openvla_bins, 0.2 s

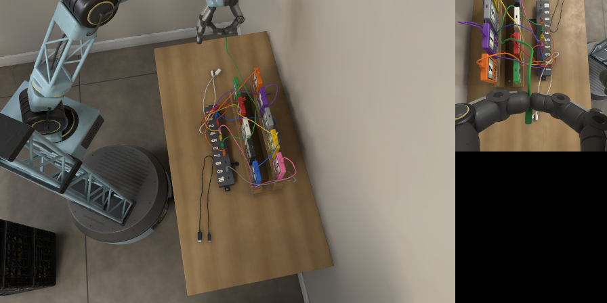R -13 -440 1235, 5 77 64, -99 12 -6, 0, tips 0 -13 158, 30 95 176, 0 7 160, -30 94 176. Base. Camera 1420, 0 -35 -94

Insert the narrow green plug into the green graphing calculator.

133 130 144 92 131 125 1 128 128 128 128 128 128 128 128 128 128 128 128 128 128 128
